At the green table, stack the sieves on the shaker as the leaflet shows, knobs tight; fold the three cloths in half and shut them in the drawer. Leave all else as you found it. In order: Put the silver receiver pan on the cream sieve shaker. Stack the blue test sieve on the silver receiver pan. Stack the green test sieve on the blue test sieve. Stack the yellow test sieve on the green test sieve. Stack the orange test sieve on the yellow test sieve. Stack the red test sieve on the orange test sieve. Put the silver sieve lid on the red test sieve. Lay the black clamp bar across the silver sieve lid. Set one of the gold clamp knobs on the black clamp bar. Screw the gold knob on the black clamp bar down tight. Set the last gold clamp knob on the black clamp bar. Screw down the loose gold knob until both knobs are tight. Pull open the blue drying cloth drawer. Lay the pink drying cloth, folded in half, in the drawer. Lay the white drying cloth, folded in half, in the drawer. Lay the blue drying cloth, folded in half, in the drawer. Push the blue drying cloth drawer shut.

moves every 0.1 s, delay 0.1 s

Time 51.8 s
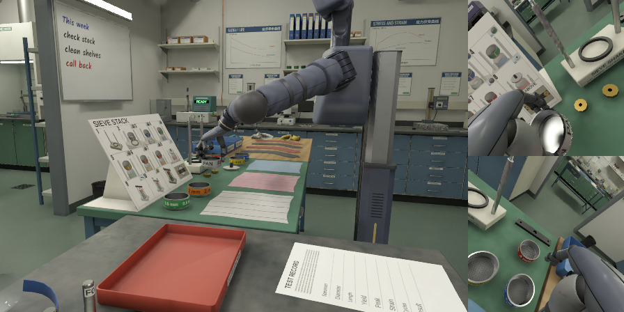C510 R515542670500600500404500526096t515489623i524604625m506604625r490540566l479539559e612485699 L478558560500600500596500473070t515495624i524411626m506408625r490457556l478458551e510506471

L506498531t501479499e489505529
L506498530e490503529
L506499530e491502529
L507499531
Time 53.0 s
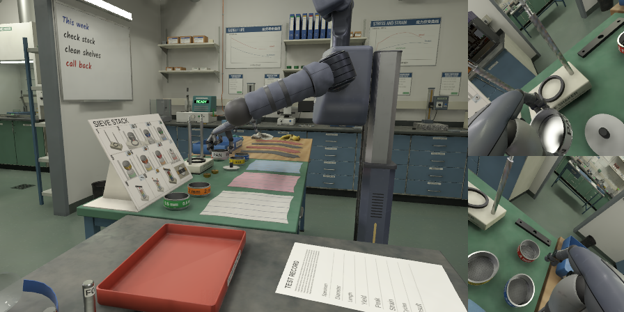C510 R515542670500600500404500526096t515489623i524604625m506604626r490540566l479539559e612485699 L485557601500600500596500474070t515494624i524411625m506408625r490457556l478458551e502511511

L484499517
L479500513
L475501510
L472501508
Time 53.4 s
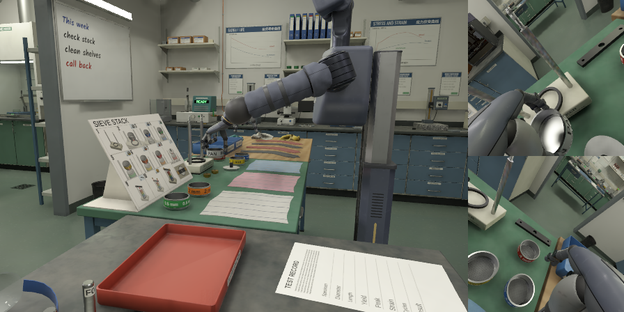C510 R515542670500600500404500526096t515489623i524604625m506604625r490540566l479539559e612485699 L477557608500600500596500474070t516495624i524411625m506408625r490457556l478458551e502510519

L471501507500500500500
L471502507e499493511
L474502507e500494511
L478502505e501496510
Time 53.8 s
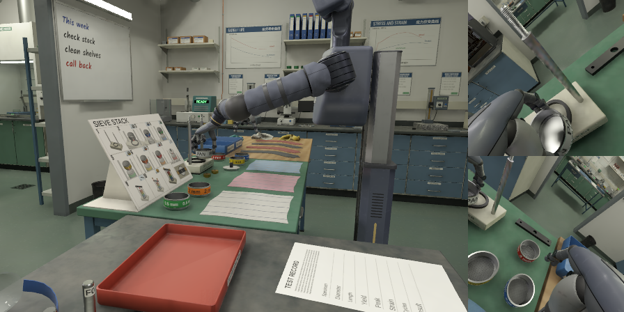C510 R515542670500600500404500526096t515489623i524604625m506604626r490540566l479539559e612485699 L464558612500600500596500474070t516495624i524411625m506408625r490457556l478458551e502508524

L483503504e501497509
L486502503
L490501503t500480499
L494500502
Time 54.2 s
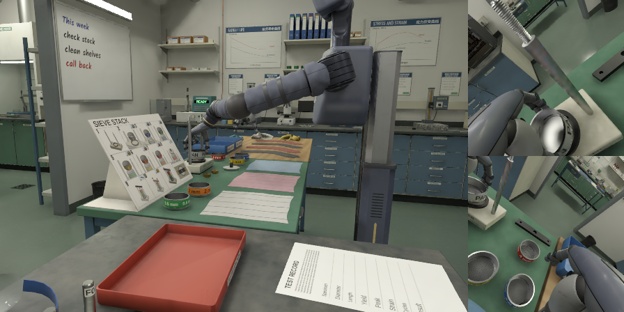C510 R515542670500600500404500526096t515489623i524604625m506604626r490540566l479539559e612485699 L457560614500600500596500474070t516495624i524411625m506408625r490457556l478458551e503506528

L497500500
hold
hold
L500500500
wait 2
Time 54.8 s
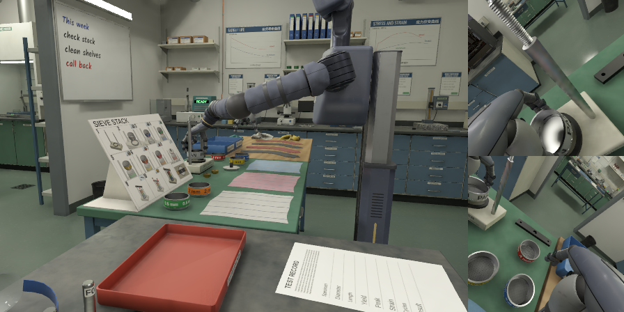C510 R515542670500600500404500526096t515489623i524604625m506604625r490540566l479539559e612485699 L456560614500600500596500474070t516495624i524411625m506408625r490457556l478458551e503506529

L501501501
L502502501
L502502501
L501502501
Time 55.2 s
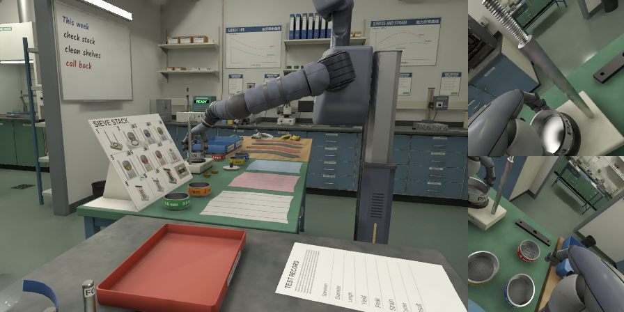C510 R515542670500600500404500526096t515489623i524604625m506604625r490540566l479539559e612485699 L456561614500600500596500474070t516495624i524411625m506408625r490457556l478458551e503506530

L501503501
L501503501
L501503500
L501503500
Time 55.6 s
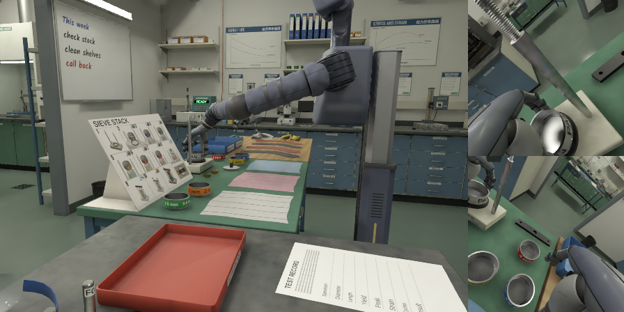C510 R515542670500600500404500526096t515489623i524604625m506604626r490540566l479539559e612485699 L456562615500600500596500474070t516495624i524411625m506408625r490457556l478458551e504507530

L500503500
L500503500
L500504500
L500505500
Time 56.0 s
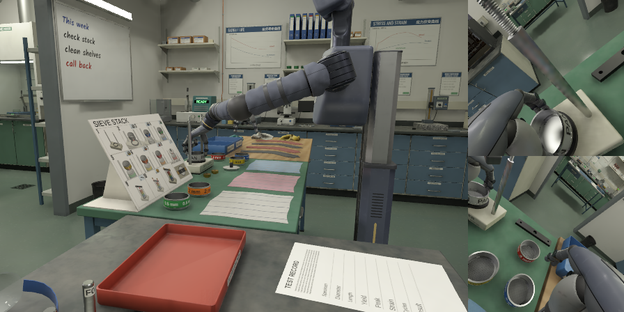C510 R515541670500600500404500526096t515489623i524604625m506604625r490540566l479539559e612485699 L456563615500600501596500474070t515495624i523411625m506409625r490457556l478458551e504508530

L500500500
hold
hold
Lt501479498i500509500
